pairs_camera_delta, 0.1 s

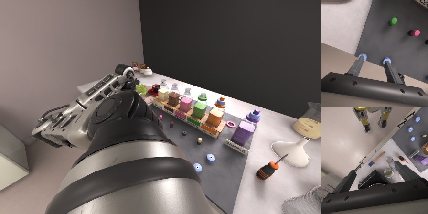R 308 109 -8, 0 80 60, -28 -58 77, 110. L -144 28 576, 0 80 59, 86 31 -41, 58. Base. Head 74 37. Camera 463, 0 -80 -60

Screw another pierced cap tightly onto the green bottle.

R: position x=+0 y=+0 z=+0 | L: position x=-37 y=+23 z=+14 rotation rx=+0.0 ry=-6.8 rz=-5.2 grip=+1 | base forward=+0 left=+0 turn_left=+0.0 | head pan=-0.1 tilt=+0.0
